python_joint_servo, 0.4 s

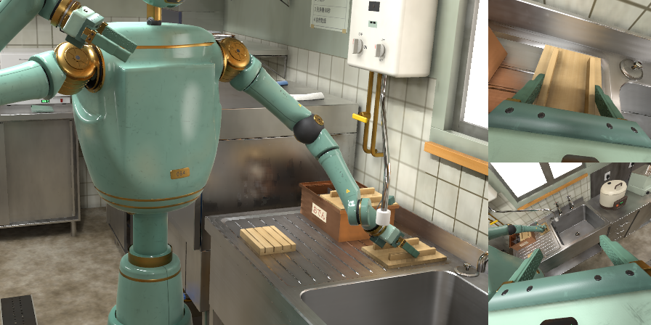R joints 36 75 17 132 -89 92 -22, 314 -254 1518, 51 70 -51, 79 -61 -4, 110. L joints 36 45 -74 49 26 -66 -40, 429 611 923, 25 75 -61, 95 -31 1, 92. Torso joints 564. Base. Camera 1472 -931 1656, -73 63 -26, 64 76 4
right.servo_j([0.627, 1.314, 0.303, 2.296, -1.552, 1.604, -0.376])
right.gripper.move(0.110)
left.servo_j([0.620, 0.777, -1.287, 0.853, 0.448, -1.154, -0.697])
left.gripper.move(0.092)
torso.move(0.564)
base.move(0.000, 0.000, 0.000)

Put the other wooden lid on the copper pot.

right.servo_j([0.624, 1.313, 0.307, 2.297, -1.553, 1.607, -0.377])
left.servo_j([0.619, 0.801, -1.279, 0.897, 0.462, -1.181, -0.696])
left.gripper.move(0.082)
